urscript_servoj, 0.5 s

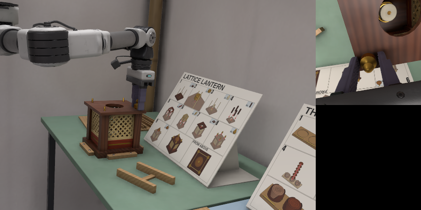R joints 81 91 -84 113 -87 95 -150, 654 -188 166, 0 0 -100, -4 100 0, 33. Torso joints 665. Base. Camera 160 -1197 420, 48 85 -22, 88 -47 9
servoj([1.4119, 1.5882, -1.4687, 1.9727, -1.5154, 1.6569, -2.6177])
rq_move(179)
set_torso([0.665])
set_base([0.000, 0.000, 0.0000])

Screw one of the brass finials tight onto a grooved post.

servoj([1.4116, 1.5900, -1.4673, 1.9721, -1.5133, 1.6574, -2.6099])
rq_move(205)
